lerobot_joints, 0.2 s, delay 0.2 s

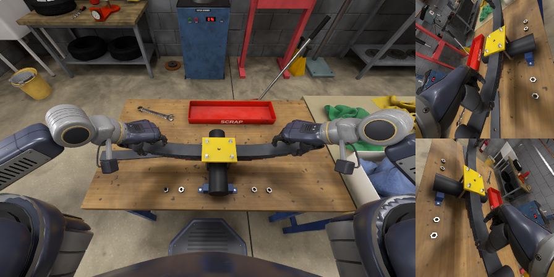R joints 94 78 -87 122 97 -63 -36, 365 -257 194, 10 -5 -99, 54 84 2, 32, tips 15 14 124, 16 79 125, 6 43 74, -10 40 66, -22 39 60. L joints 81 83 -91 128 85 -56 -14, 367 181 193, 10 5 -99, -53 85 -1, 32, tips 15 -14 124, 15 -80 125, 6 -44 74, -10 -40 66, -21 -40 60. Torso joints 595. Base. Head 0 56. Camera 103 0 644, 56 0 -83, 0 -100 0
{"right_j1.pos": 94.4, "right_j2.pos": 77.9, "right_j3.pos": -87.1, "right_j4.pos": 121.8, "right_j5.pos": 96.7, "right_j6.pos": -63.5, "right_j7.pos": -35.6, "right_grip.pos": 33, "right_thumb_x.pos": 15.2, "right_thumb_y.pos": 14.3, "right_thumb_z.pos": 123.9, "right_index_x.pos": 15.5, "right_index_y.pos": 78.9, "right_index_z.pos": 125.3, "right_middle_x.pos": 6.5, "right_middle_y.pos": 43.3, "right_middle_z.pos": 74.1, "right_ring_x.pos": -10.2, "right_ring_y.pos": 40.1, "right_ring_z.pos": 66.2, "right_little_x.pos": -21.8, "right_little_y.pos": 38.6, "right_little_z.pos": 60.0, "left_j1.pos": 80.9, "left_j2.pos": 82.5, "left_j3.pos": -90.9, "left_j4.pos": 128.2, "left_j5.pos": 85.3, "left_j6.pos": -55.8, "left_j7.pos": -13.6, "left_grip.pos": 34, "left_thumb_x.pos": 15.1, "left_thumb_y.pos": -14.3, "left_thumb_z.pos": 124.4, "left_index_x.pos": 15.2, "left_index_y.pos": -79.7, "left_index_z.pos": 125.2, "left_middle_x.pos": 6.1, "left_middle_y.pos": -43.7, "left_middle_z.pos": 74.3, "left_ring_x.pos": -9.7, "left_ring_y.pos": -40.4, "left_ring_z.pos": 66.2, "left_little_x.pos": -21.1, "left_little_y.pos": -39.5, "left_little_z.pos": 59.7, "t1.pos": 594.8, "forward.pos": 0.0, "left.pos": 0.0, "turn_left.pos": 0.0, "pan.pos": 0.1, "tilt.pos": 56.1}

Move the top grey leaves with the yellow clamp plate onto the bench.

{"right_j1.pos": 92.9, "right_j2.pos": 81.6, "right_j3.pos": -88.0, "right_j4.pos": 125.5, "right_j5.pos": 81.3, "right_j6.pos": -57.2, "right_j7.pos": -11.5, "right_grip.pos": 33, "right_thumb_x.pos": 15.3, "right_thumb_y.pos": 14.7, "right_thumb_z.pos": 123.9, "right_index_x.pos": 15.5, "right_index_y.pos": 78.9, "right_index_z.pos": 125.3, "right_middle_x.pos": 6.5, "right_middle_y.pos": 43.4, "right_middle_z.pos": 74.0, "right_ring_x.pos": -10.3, "right_ring_y.pos": 40.0, "right_ring_z.pos": 66.2, "right_little_x.pos": -21.5, "right_little_y.pos": 38.6, "right_little_z.pos": 60.0, "left_j1.pos": 77.4, "left_j2.pos": 83.9, "left_j3.pos": -90.6, "left_j4.pos": 130.5, "left_j5.pos": 67.0, "left_j6.pos": -58.2, "left_j7.pos": 12.7, "left_grip.pos": 33, "left_thumb_x.pos": 15.1, "left_thumb_y.pos": -13.9, "left_thumb_z.pos": 124.3, "left_index_x.pos": 15.2, "left_index_y.pos": -79.9, "left_index_z.pos": 124.9, "left_middle_x.pos": 6.0, "left_middle_y.pos": -43.5, "left_middle_z.pos": 73.7, "left_ring_x.pos": -9.8, "left_ring_y.pos": -40.4, "left_ring_z.pos": 66.3, "left_little_x.pos": -20.9, "left_little_y.pos": -39.5, "left_little_z.pos": 59.8, "t1.pos": 594.9, "forward.pos": -0.1, "left.pos": 0.1, "turn_left.pos": 0.0, "pan.pos": 0.1, "tilt.pos": 56.0}
